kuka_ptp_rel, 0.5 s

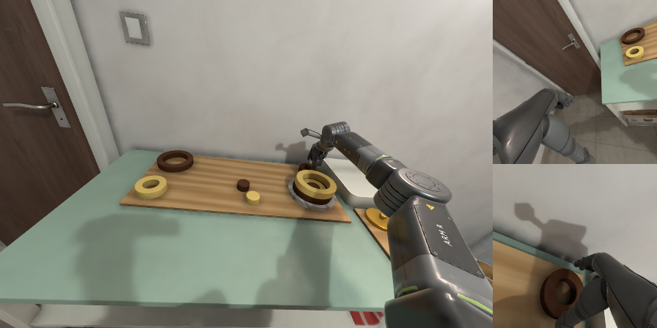R joints 113 66 -96 45 -106 61 -152, 582 -707 67, 0 0 -100, 70 -72 0, 96, tips 15 -11 123, 24 104 125, 6 106 125, -10 40 66, -21 39 60. L joints 26 125 32 100 122 -87 26, 375 350 377, 0 0 -100, -100 0 0, 96, tips 15 12 123, 21 -106 124, 4 -106 125, -13 -107 122, -28 -104 102. Torso joints 147. Base. Head -32 21. Camera 187 -50 444, 69 -50 -52, -52 -85 12

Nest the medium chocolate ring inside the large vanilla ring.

R: PTP_REL {A1 -3.46, A2 0.17, A3 -0.01, A4 -0.34, A5 0.96, A6 -3.21, A7 0.59}
